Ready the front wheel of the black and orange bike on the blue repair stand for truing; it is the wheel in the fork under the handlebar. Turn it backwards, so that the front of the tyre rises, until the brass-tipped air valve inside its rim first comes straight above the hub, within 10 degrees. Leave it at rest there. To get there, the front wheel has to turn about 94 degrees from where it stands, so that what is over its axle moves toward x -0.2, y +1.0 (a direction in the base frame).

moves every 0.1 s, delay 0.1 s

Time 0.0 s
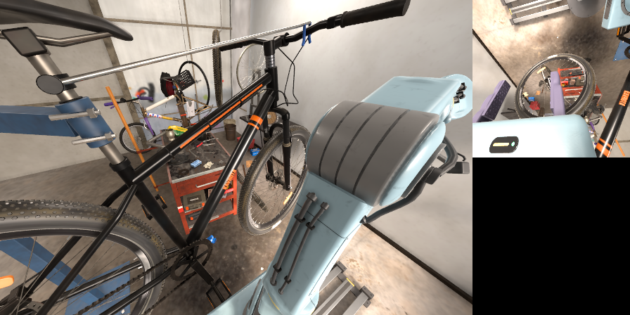C534 R604573333500600499414500449072e536524287

hold
B500498500
B500494500
B500488500
B500481500
B499474500
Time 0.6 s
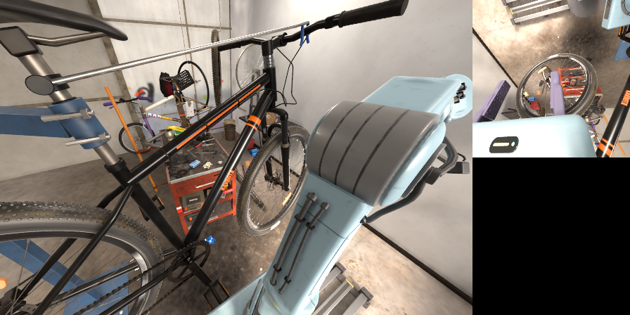C534 R604572333500600500414500449072e535524286

B499469499
B500464499
B499458500
B499453500
B499449499
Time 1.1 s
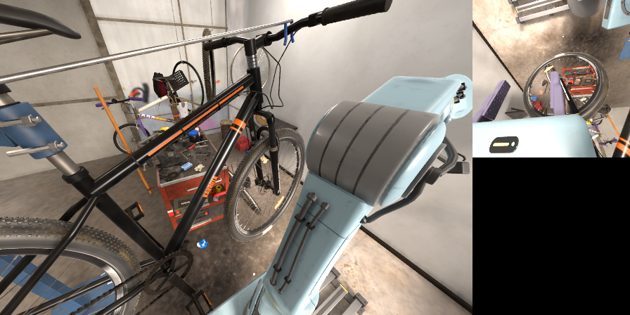C534 R604572333500600500414500449072e534524286

B499445499
B500441500
B499437500
B498435499
B499433499
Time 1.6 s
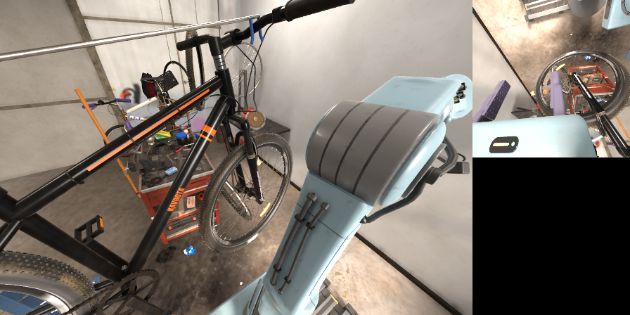C534 R604573333500600499414500449072e533524285

B500431499
B499432499
B499431499
B499429500
B499430500
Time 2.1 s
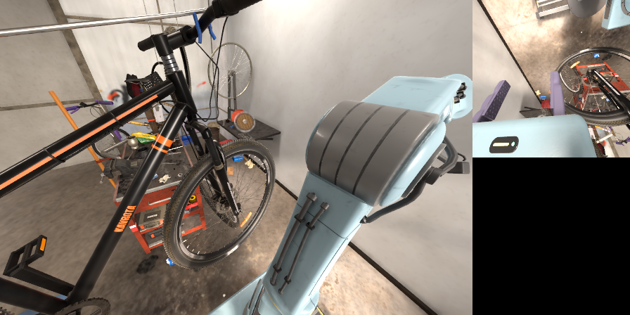C534 R604572333500600500414500449072e533524285

B500433499
B499434499
B499437499
B500440499
B499443500
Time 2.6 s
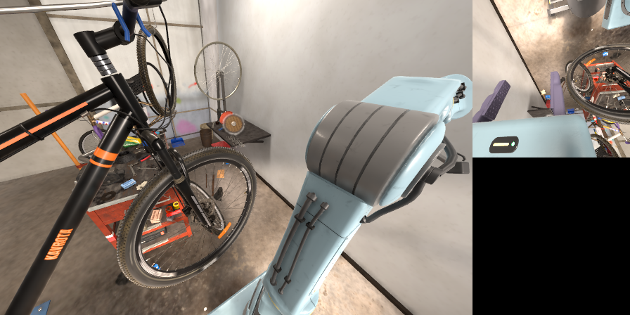C534 R604573333500600499414500449072e533524285

B499446500
B500450499
B500455499
B500461500
B500467500
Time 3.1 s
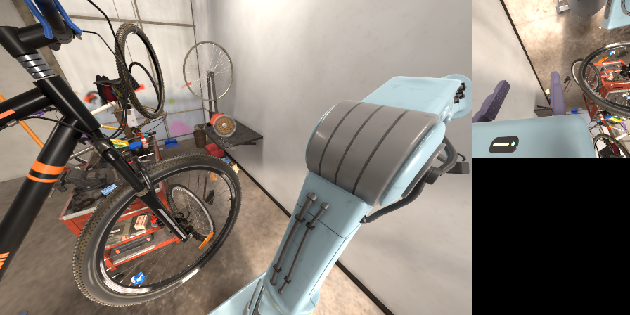C534 R604573333500600499414500449072e534524286

B499472500
B500478500
B501484500
B499490499
hold
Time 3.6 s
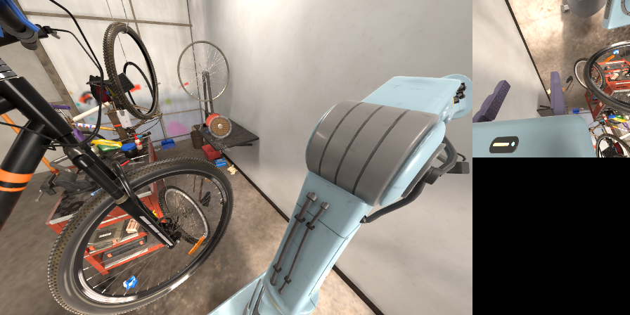C534 R604573333500600499414500449072e536524286

hold
hold
hold
hold
hold
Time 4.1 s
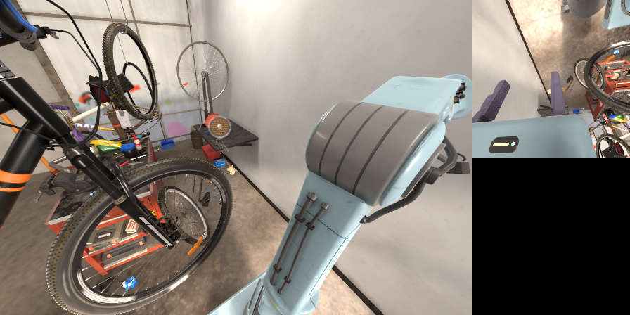C534 R604573333500600499414500449072e536524287

hold
hold
hold
R494509505501499503500
R487520511502497506500
R480531518502495510500
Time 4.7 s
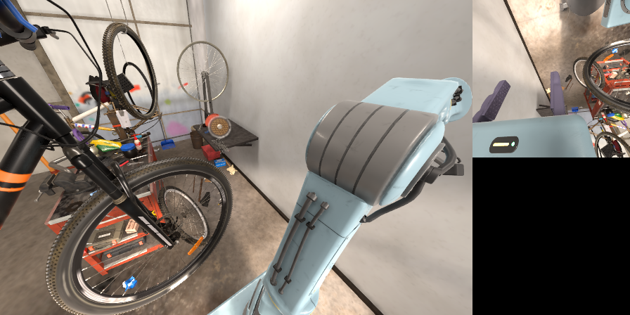C534 R602575334497600501415498448072e536524287

R476538522503493513500
R473542524504493514500
R473541523504493514500
R472541523504493514500
R473541524504493514500
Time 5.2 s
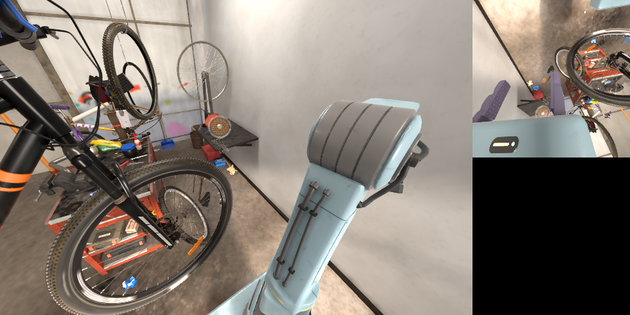C534 R588597346473596504425481437072e540525294

R472541524504493514500
R473541523503493514500
R473541522504493514500
R473540522504493514500
R473539522504493514500
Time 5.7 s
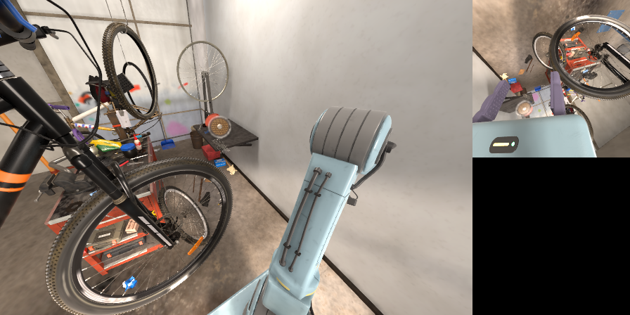C534 R574618358449586505440469426072e547531309

R472540523504493515500
R472541523504493515500
R473540522504493514500
R472540522504493514500
R473539522504493515500
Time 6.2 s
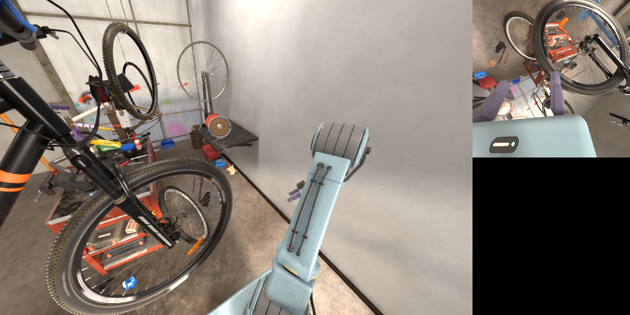C534 R557642371425566501463460416072e559544328

R473539522504493515500
R473539521504493514500
R472539521504493515500e521549530
R472538521504493515500e530555522
R472538520504493515500e536560515
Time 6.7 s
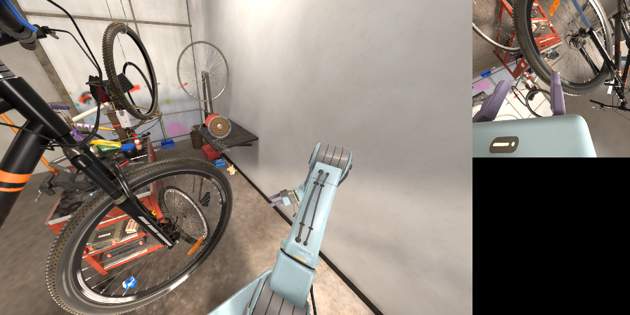C534 R541664383410542493488459410072e570568347

R472537520504493515500e530566515
R472537520504492515500e523571514
R472536519504492515500e510572516
R472536518504493515500
R470537518504493515500
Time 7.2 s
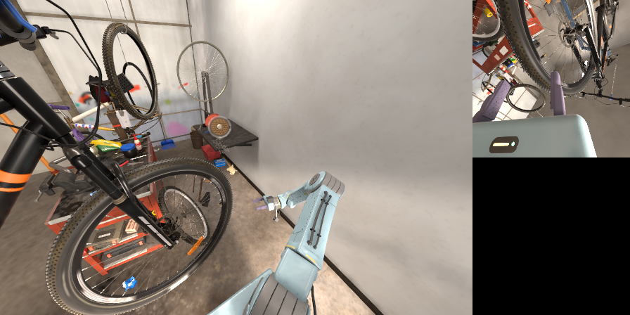C534 R527682393403518482511465407072e583605356

R468536517504492516500
R468534516504492516500
R468530512504493514500e470570507
R471523508503494512500e471558501
R477513503502496509500e476536501
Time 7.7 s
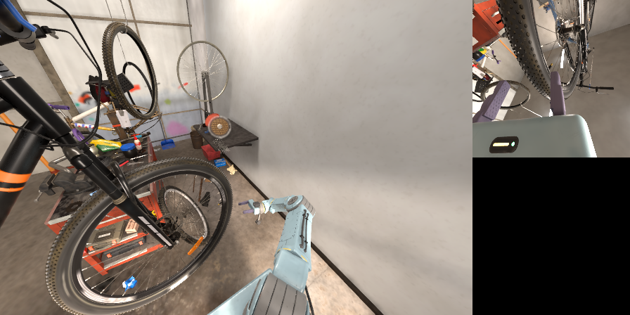C534 R508702402406490467535480408072e571645363

R481507500501498505500
R489502499
hold
R500500500500500500500
hold
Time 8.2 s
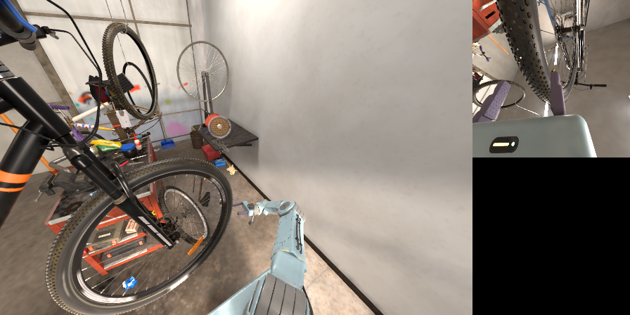C534 R501705402408484464539483409072e563656364

R500500500
R499499500
R488497497
R474495492
R467495490
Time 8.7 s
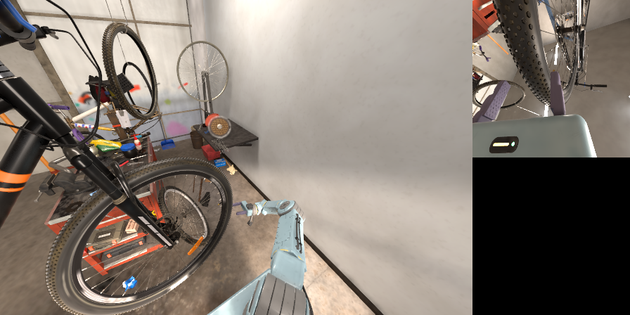C534 R498704401408484464539484409072e563655364

R468495492500500500460
R477496496500500500460
R486498499500500500460
R494500500500500500460
R497500499500500500490
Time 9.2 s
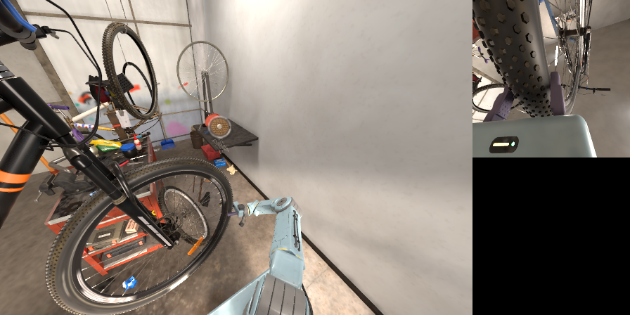C534 R485703398408484464539483409055e559652367

R498500499500500501490
R498499499500500501490
hold
hold
R497500498
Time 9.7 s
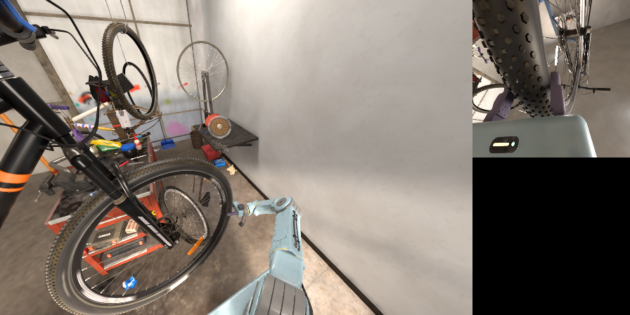C534 R486702398408484464539483409055e559652367

hold
hold
R499491501503500498500
R500482503505499495500e508477503
R501470506508499493500e513466503
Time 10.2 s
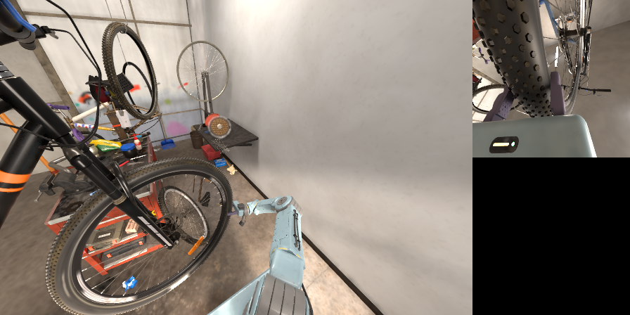C534 R486701399408487463539484409055e560650367

R502463506509499492500e513455503
R501456506511498490500e510445503
R499452506512498488500
R496450503512498488500
R494448501513497488500
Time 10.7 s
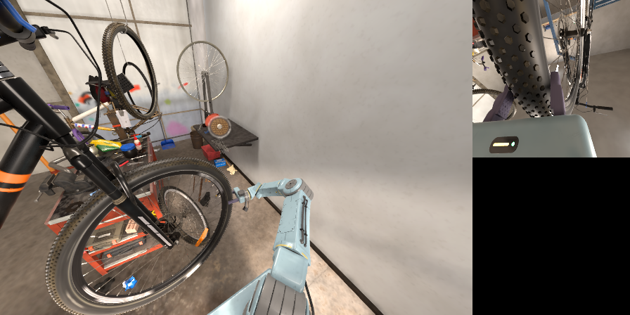C534 R487679403409512461538493408055e565624368

R492449499513497488500
R490450497512497488500
R487451494512497488500e483435485
R485452492512497488500e478436482
R483454490512497488500
